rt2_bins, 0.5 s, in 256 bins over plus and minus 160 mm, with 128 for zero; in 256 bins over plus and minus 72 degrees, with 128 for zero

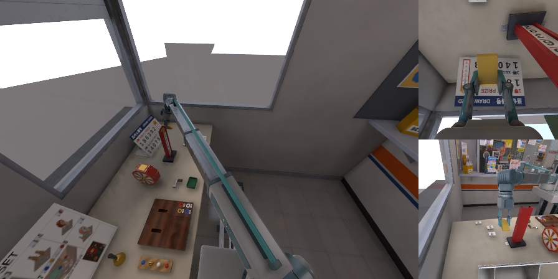R 837 583 967, 1 29 -96, -100 4 0, 32. Camera 38 179 1597, 73 8 -68, 11 -99 0

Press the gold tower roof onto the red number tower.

0 110 122 185 128 128 62 205
